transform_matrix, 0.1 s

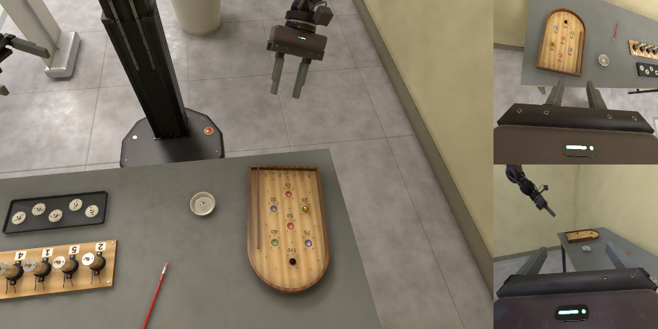R 330 -117 1084, 39 92 -11, 92 -37 12, 110. L 385 410 1023, 62 -26 -74, -10 -96 25, 40. Camera 825 271 1508, -48 6 -87, 11 99 1
right matrix: -0.066 0.920 0.386 0.330 0.151 -0.373 0.915 -0.117 0.986 0.119 -0.115 1.084; gripper: 0.110
left matrix: 0.777 -0.095 0.622 0.385 0.087 -0.963 -0.256 0.410 0.624 0.253 -0.740 1.023; gripper: 0.040

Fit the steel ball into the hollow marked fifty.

right matrix: -0.067 0.920 0.386 0.330 0.151 -0.373 0.916 -0.117 0.986 0.120 -0.114 1.084
left matrix: 0.772 -0.215 0.598 0.416 -0.037 -0.955 -0.296 0.369 0.634 0.206 -0.745 1.009; gripper: 0.020
